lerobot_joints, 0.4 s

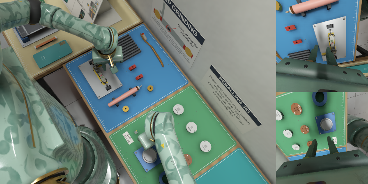R joints 66 49 -89 122 -148 100 -46, 349 -190 117, 1 0 -100, -100 0 -1, 34. L joints 40 36 -62 110 88 -118 -16, 374 164 71, -1 1 -100, -90 45 1, 27. Torso joints 404. Base. Camera 189 -283 990, 23 29 -93, 84 -55 3
{"right_j1.pos": 65.6, "right_j2.pos": 48.6, "right_j3.pos": -88.8, "right_j4.pos": 122.0, "right_j5.pos": -148.2, "right_j6.pos": 99.9, "right_j7.pos": -45.6, "right_grip.pos": 31, "left_j1.pos": 39.9, "left_j2.pos": 35.9, "left_j3.pos": -61.5, "left_j4.pos": 109.6, "left_j5.pos": 87.7, "left_j6.pos": -117.7, "left_j7.pos": -16.3, "left_grip.pos": 25, "t1.pos": 404.3, "forward.pos": 0.0, "left.pos": 0.0, "turn_left.pos": 0.0}

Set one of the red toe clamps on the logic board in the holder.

{"right_j1.pos": 65.5, "right_j2.pos": 48.6, "right_j3.pos": -88.8, "right_j4.pos": 121.9, "right_j5.pos": -148.2, "right_j6.pos": 99.8, "right_j7.pos": -45.6, "right_grip.pos": 31, "left_j1.pos": 45.8, "left_j2.pos": 28.0, "left_j3.pos": -60.6, "left_j4.pos": 94.6, "left_j5.pos": 87.7, "left_j6.pos": -116.1, "left_j7.pos": -66.4, "left_grip.pos": 25, "t1.pos": 404.7, "forward.pos": 0.0, "left.pos": -0.1, "turn_left.pos": 0.0}
